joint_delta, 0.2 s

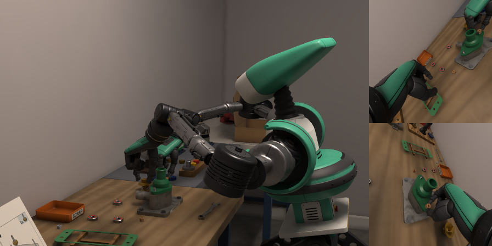R joints 118 51 -101 118 -89 50 -166, 487 -51 91, -1 1 -100, 58 81 0, 1, tips 12 36 123, 16 60 125, 7 44 68, -10 40 60, -21 40 54. L joints 139 82 -105 132 87 -70 33, 455 225 166, 1 0 -100, -94 34 -1, 15, tips 15 -26 125, 15 -68 126, 6 -43 74, -10 -40 66, -22 -39 60. Torso joints 164. Base. Camera -102 1554 575, 31 -94 -17, -95 -31 1

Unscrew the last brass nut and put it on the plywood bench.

R411504599516423566578501t502499500i500502500m500500502r500500501l501500500 L500500500500500500500499t500500500i499500500m500500499r500500500l501500499 B500500500
